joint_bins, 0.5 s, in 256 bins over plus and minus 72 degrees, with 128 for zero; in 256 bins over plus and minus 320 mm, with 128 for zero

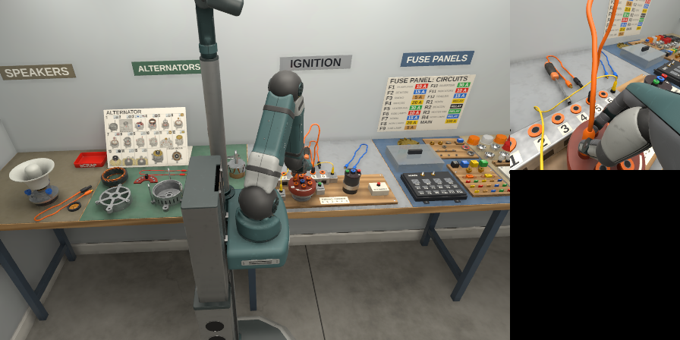R joints -63 31 135 -30 47, 247 447 989, -27 43 -86, 88 46 -5, 2, tips 16 35 124, 16 59 125, 6 45 62. Torso joints 745. Base. Camera 28 -778 1895, 2 81 -58, 100 -4 -2

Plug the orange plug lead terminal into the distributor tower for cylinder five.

128 128 128 128 128 0 128 128 128 128 128 128 128 128 128 128 128 128 128
